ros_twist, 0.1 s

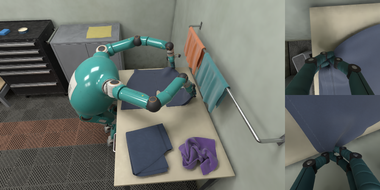R 682 -368 883, 57 -4 -82, 43 86 26, 0, tips 0 -4 145, 12 8 148, -12 -1 145. L 694 4 859, 26 -7 -96, -36 -93 -2, 0, tips 0 0 144, 12 -4 147, -12 -15 144. Base. Camera 26 -1041 1802, 22 64 -74, 94 -33 0

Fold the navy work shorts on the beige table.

right_twist: {linear: {x: -0.067, y: 0.025, z: 0.115}, angular: {x: -0.23, y: 0.05, z: 0.19}}
right_gripper: {position: 0.000}
right_thumb: {thumb_x: 0.000, thumb_y: 0.000, thumb_z: 0.000}
right_index: {index_x: 0.000, index_y: 0.000, index_z: 0.000}
right_middle: {middle_x: 0.000, middle_y: 0.000, middle_z: 0.000}
left_twist: {linear: {x: -0.027, y: 0.013, z: 0.052}, angular: {x: -0.03, y: -0.05, z: 0.09}}
left_gripper: {position: 0.000}
left_thumb: {thumb_x: 0.000, thumb_y: 0.000, thumb_z: 0.000}
left_index: {index_x: 0.000, index_y: 0.000, index_z: 0.000}
left_middle: {middle_x: 0.000, middle_y: 0.000, middle_z: 0.000}
cmd_vel: {linear: {x: 0.000, y: 0.000}, angular: {z: 0.00}}
